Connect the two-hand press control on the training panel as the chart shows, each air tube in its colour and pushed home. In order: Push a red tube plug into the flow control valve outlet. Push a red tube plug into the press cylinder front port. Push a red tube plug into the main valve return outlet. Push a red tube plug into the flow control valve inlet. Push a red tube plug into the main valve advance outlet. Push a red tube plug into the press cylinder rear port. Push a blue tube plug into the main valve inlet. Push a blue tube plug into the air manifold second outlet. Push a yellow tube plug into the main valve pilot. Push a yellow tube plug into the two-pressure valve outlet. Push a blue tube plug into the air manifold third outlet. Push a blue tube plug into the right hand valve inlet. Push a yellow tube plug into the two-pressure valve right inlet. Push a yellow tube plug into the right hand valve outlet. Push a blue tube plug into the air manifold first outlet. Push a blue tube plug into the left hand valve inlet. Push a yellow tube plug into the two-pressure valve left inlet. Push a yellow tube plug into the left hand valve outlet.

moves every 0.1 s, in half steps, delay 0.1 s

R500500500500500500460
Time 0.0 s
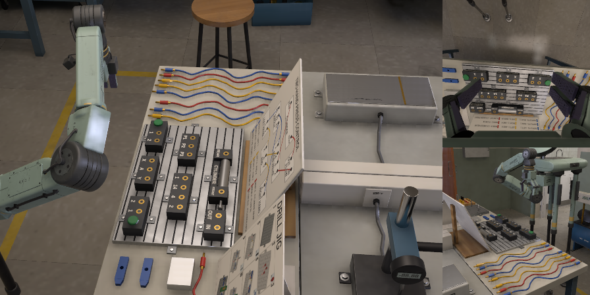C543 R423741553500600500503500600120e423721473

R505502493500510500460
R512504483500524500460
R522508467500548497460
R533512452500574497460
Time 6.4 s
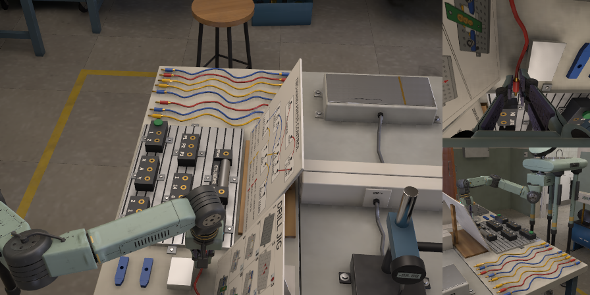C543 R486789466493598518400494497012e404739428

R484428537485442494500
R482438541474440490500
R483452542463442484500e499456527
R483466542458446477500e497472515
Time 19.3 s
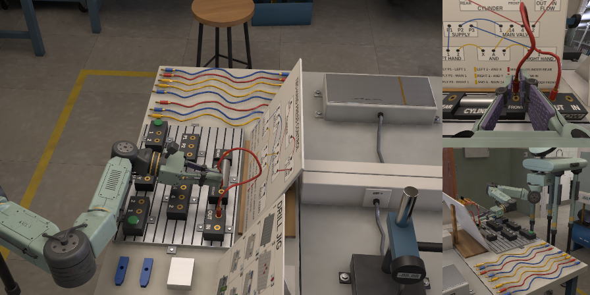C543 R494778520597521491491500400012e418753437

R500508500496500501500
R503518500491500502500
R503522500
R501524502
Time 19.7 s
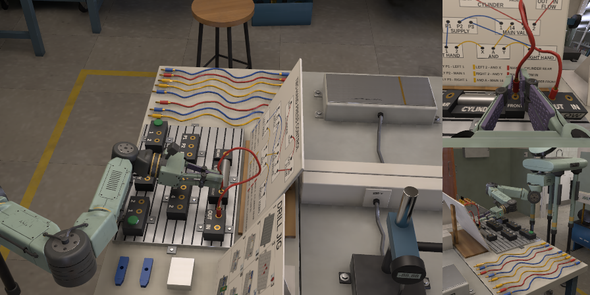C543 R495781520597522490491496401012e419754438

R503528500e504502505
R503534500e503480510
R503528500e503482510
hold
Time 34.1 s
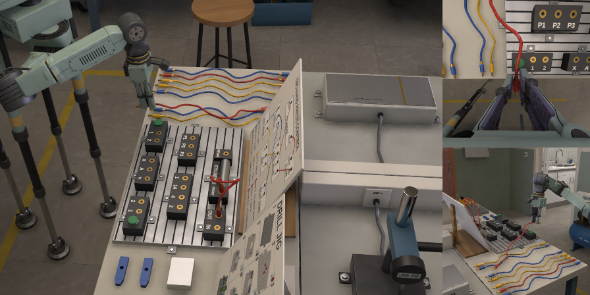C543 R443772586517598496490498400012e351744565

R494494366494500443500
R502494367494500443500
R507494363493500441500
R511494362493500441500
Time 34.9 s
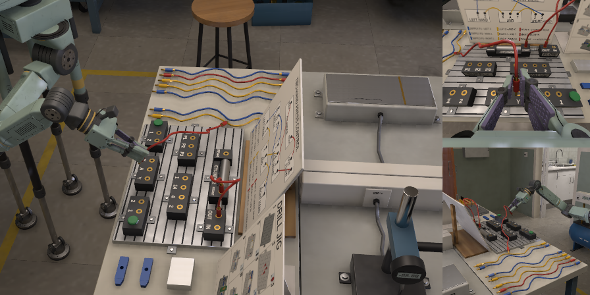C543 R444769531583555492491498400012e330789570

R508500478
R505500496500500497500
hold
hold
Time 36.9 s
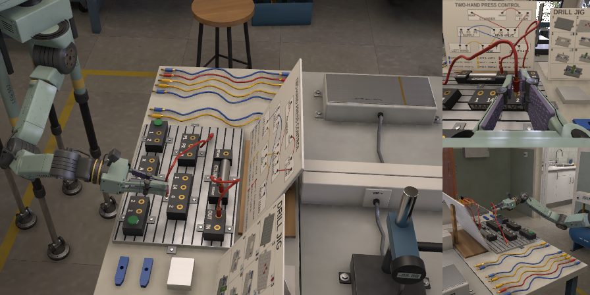C543 R462775508597521491491500400012e347806571

R533522493
R523516497
R516512497
R507506499
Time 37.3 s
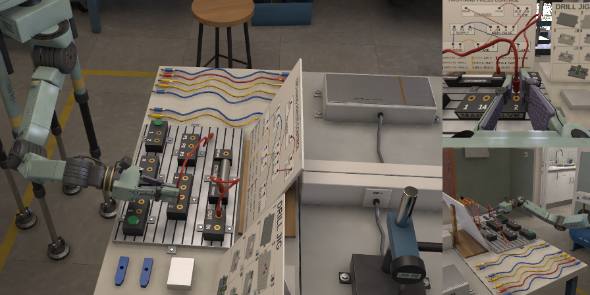C543 R467778507597520490490500400012e351807571

R503502500
hold
hold
hold
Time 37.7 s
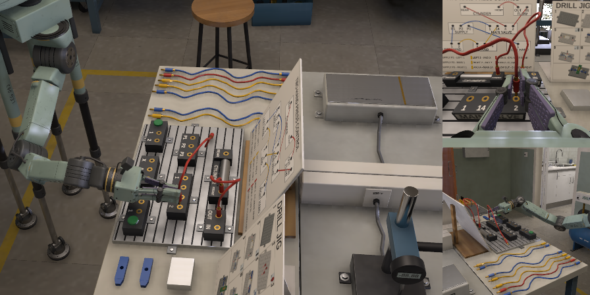C543 R467779507597520490490500400012e351807570

hold
hold
R499500498
hold
hold
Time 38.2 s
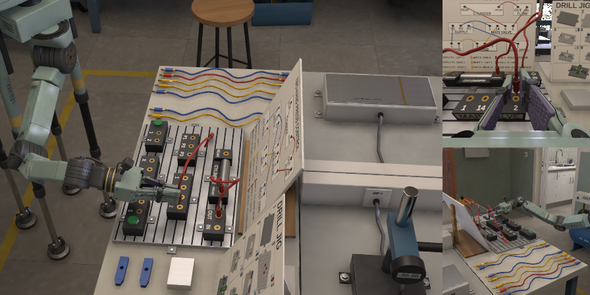C543 R467779507597520490490500400012e351807570

hold
R498508501499500496500
R498514501499502493500
R500518500
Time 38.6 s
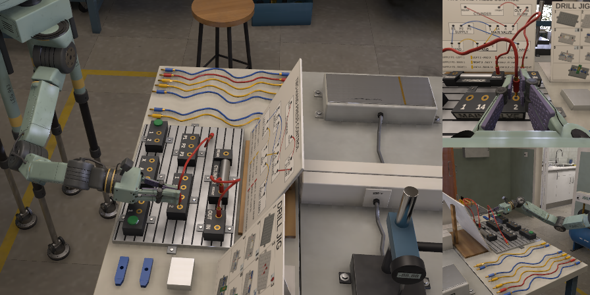C543 R467780507598518490490500401012e351809572

R500518500
R500520500
R500524500
R502532499
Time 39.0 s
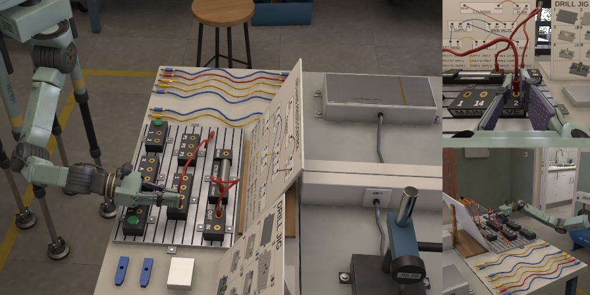C543 R467784507598517489489500401012e351812573

R504532499
R504530499
hold
R502512499
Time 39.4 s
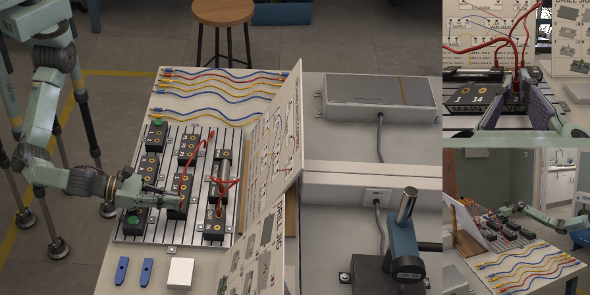C543 R467785507598517489489500401012e351813574

R500506500500498500500
R500504500
hold
hold
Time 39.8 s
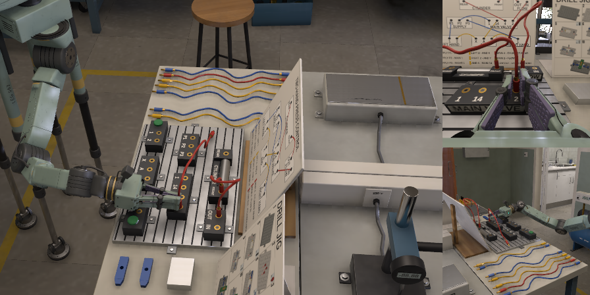C543 R467785507598517490490500401012e351813574

R500500500
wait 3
R500500500500500500510
R500500500500500500508
hold
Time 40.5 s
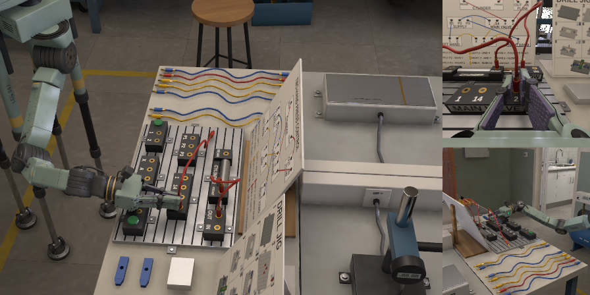C543 R467786507598517490490500401016e351813574

hold
hold
R493498501
R483492501
R463476502
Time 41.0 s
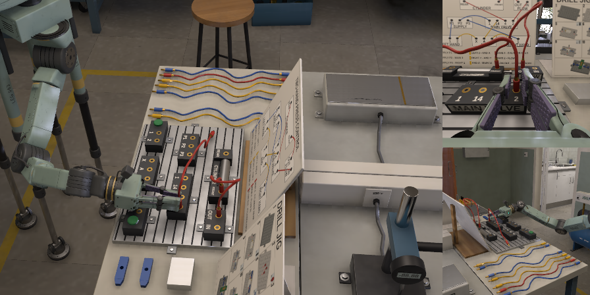C543 R466785507598517490490500401020e350813574

R445462509501500504500
R437454521504504517500
R441454535505508532500
R463462553508518545500
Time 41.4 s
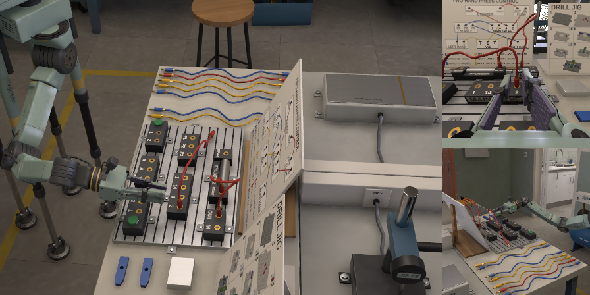C543 R454777510596526488487500401020e339805573

R493478568513532554500
R516492577520546556500
R528500578522554552500e534366462
R534500583526560548500e573364463
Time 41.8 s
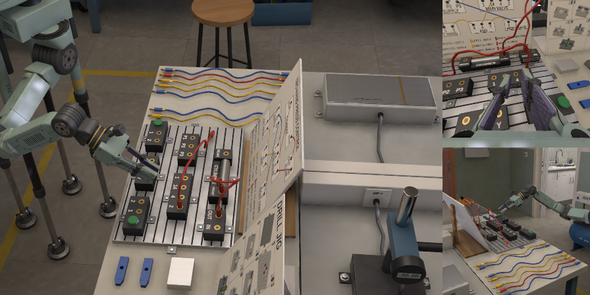C543 R453773525573561470461502408020e336779566

R536498585531562544500e608368471
R533498584536560541500e624388484
R535500587540560537500e631394499
R537498589545560533500e613384519
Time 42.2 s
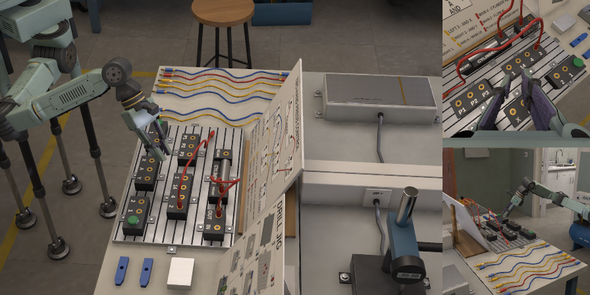C543 R460773543533587463424502435020e360754562

R538496591548560528500e610404527
R538496588549560519500e595438528
R545498587547562513500e584464527
R556498584536566507500e577482525
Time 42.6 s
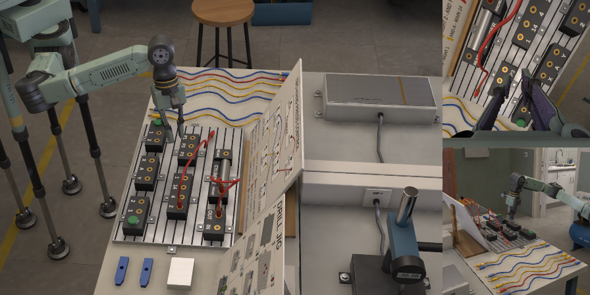C543 R468772562504599488403501477020e382738568

R568498584525570503500e576494523
R580502576514568499500
R585508570506560498500
R570510554502542499500
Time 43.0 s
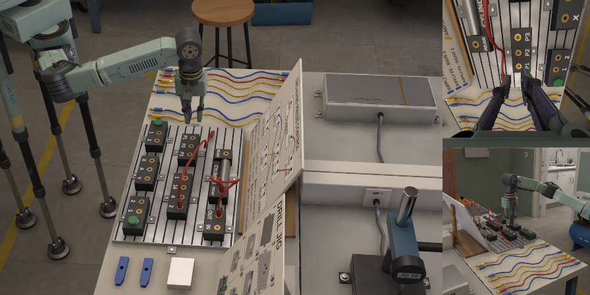C543 R484772579501600504404500527020e398736574

R548508536499524498500
R524504517499510498500
hold
hold
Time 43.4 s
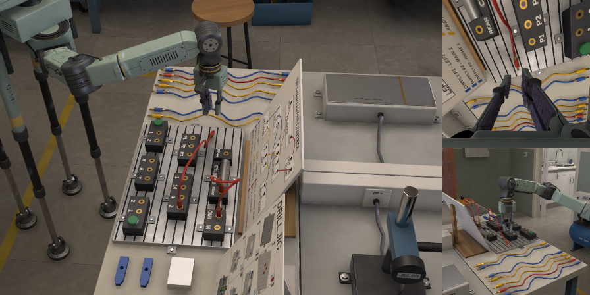C543 R493774586502600503409500542020e404736578

hold
hold
R498510494502494499508
R496524485504486499500
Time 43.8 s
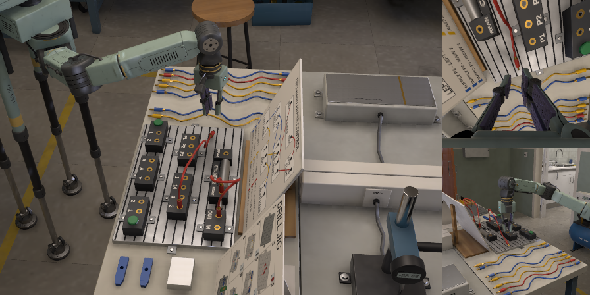C543 R492774586502600503409501541020e404737577

R492542478507478499500
R491556476509474498500
R492562481506478498500
R496558488503486497500
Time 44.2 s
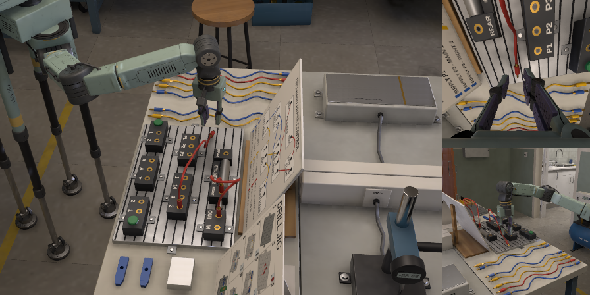C543 R491784581502600509403500526028e401744573

R498548494502494499500
R499536498
R500520500
R500510500
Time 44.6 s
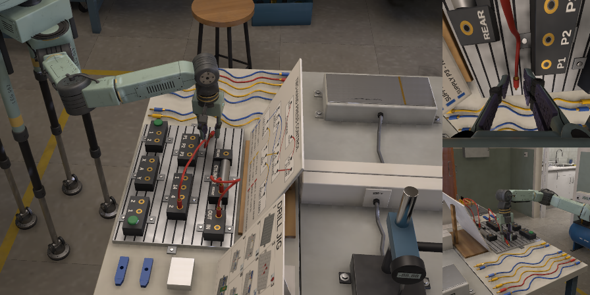C543 R490793580502599510402500521028e400748571

R500504500
hold
hold
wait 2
R500500500500500500472
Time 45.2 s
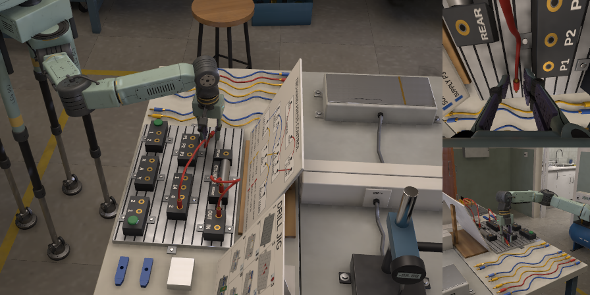C543 R490794580502599510402500521028e400748571

hold
hold
hold
hold
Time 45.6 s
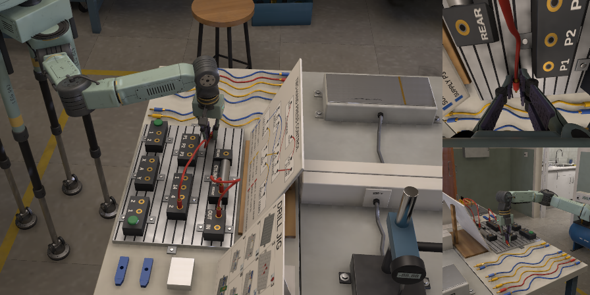C543 R490794580502599510402500521012e400748571

hold
hold
hold
R500494500
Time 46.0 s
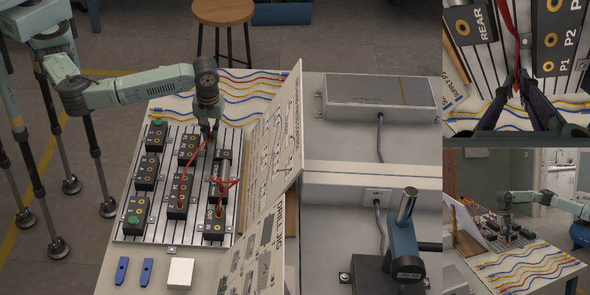C543 R490794580502599510402500521012e400748571

R500484500
R496468495500494500500
R489448483500486500500
R478434464500476500500
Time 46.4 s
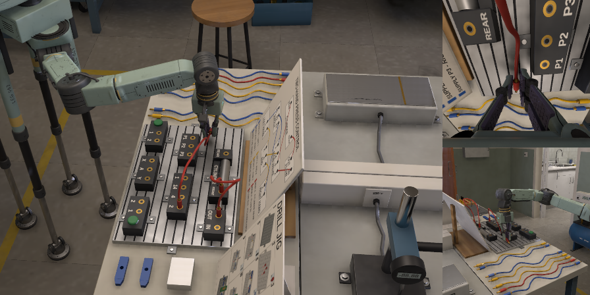C543 R489787579502599510401500517012e400745572

R464430444500460500500
R451444424496450501500
R441458406489442499500
R439476400479442494500
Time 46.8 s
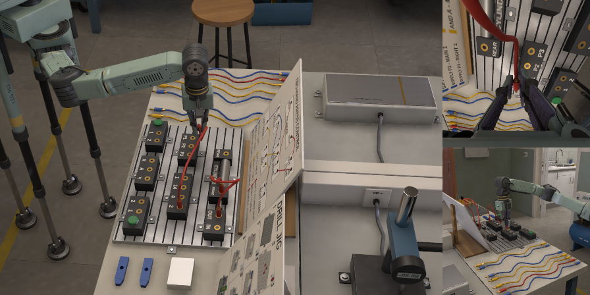C543 R480775563499600507402501481012e394740571

R436486393467442488500
R437492391462442482500e398506473
R438494393461442478500
R437496388463442471500
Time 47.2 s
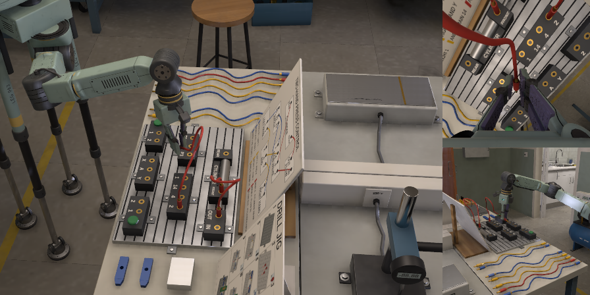C543 R466773539514597483420501441012e373741566

R440496392465442467500
R450496391470442463500
R464494390471442459500
R493492400477444456500
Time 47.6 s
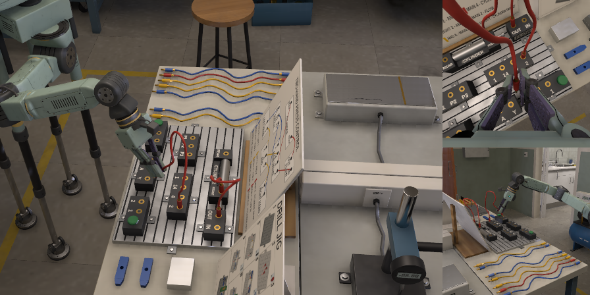C543 R455771516549583475453501412012e348755563

R527490406482446456500
R558492414485454453500
R584494423489466452500
R603502439491482458500
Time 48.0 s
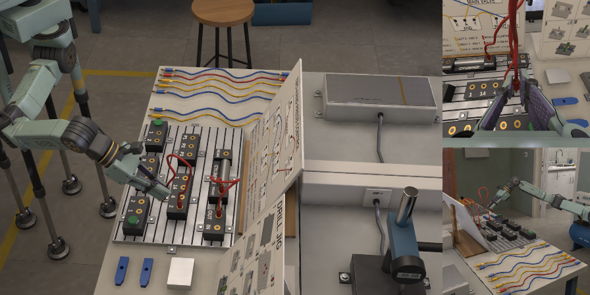C543 R465769497580559490487501401012e358770561

R614516453494494464500
R607530470495500475500
R593540484498502488500
R570536494499502496500
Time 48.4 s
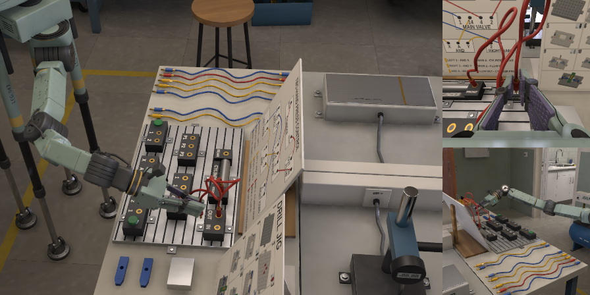C543 R487775489590542492491500400012e379774562

R540526498
R517514502
R507506502
hold
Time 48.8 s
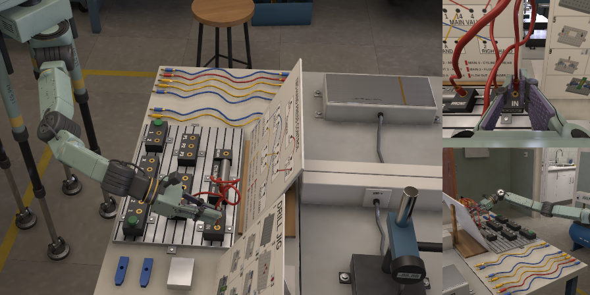C543 R492778488590542491490500401012e383775563

hold
hold
hold
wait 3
R501508502500500497500
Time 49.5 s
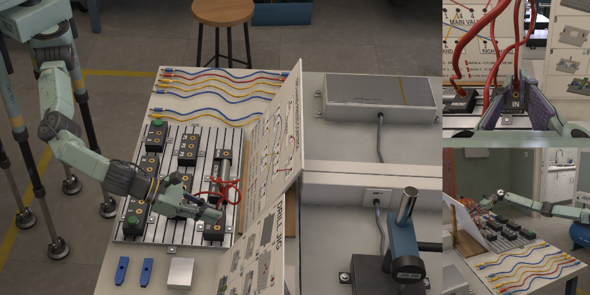C543 R493778489590542491490500400012e383775563

R500516503
R500520500502500499500
R499520498
R500522500
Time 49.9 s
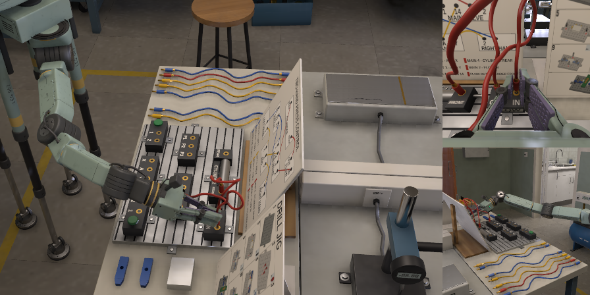C543 R493781489591541491490501400012e382777563

R502530499
R503534500
R504536499
R504534499
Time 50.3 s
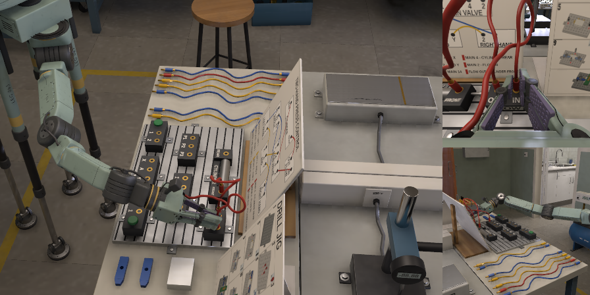C543 R493785489591539491490500401012e382780564

hold
R501514502
R500504500
R500502500
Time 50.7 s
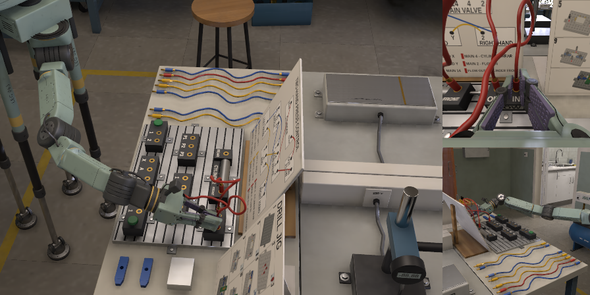C543 R493785489591540491490500401012e382780564

hold
hold
R500502500500500500510
R500502500500500500508
hold
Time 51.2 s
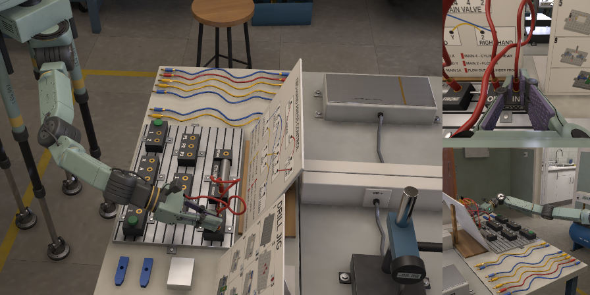C543 R493785489591540491490500400014e382780564

hold
R496496501
R488492502
R471482503
